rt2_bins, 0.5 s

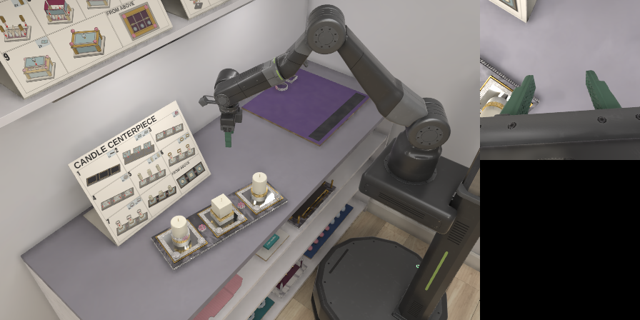R 618 262 137, 0 1 -100, 57 -82 -1, 66. Base. Camera -153 1124 1107, 47 -56 -68, -77 -64 -1

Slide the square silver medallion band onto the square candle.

0 157 35 116 127 128 188 102 128 128 128
